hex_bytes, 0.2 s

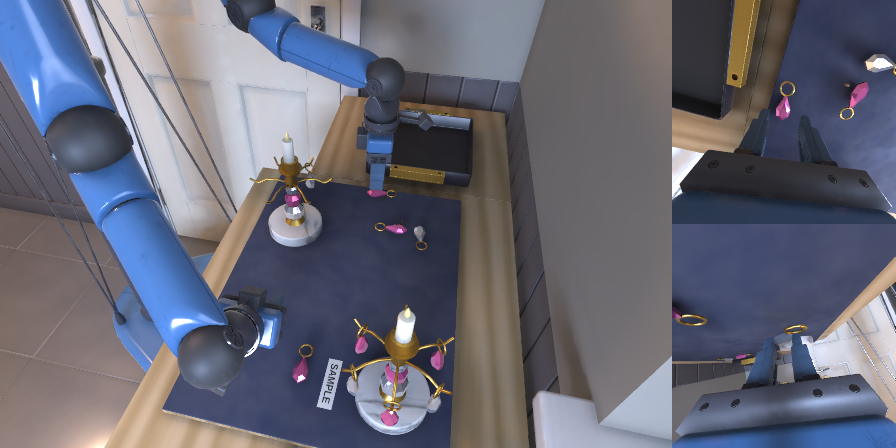R -115 608 427, 14 62 77, -97 -5 22, 24. L 85 601 747, 0 100 0, -9 0 -100, 42. Base. Camera 668, 0 71 71, 100 0 0

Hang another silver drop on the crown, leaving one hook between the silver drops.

6D87B986C7D9852C33FFF8008008008008008008E7800800800
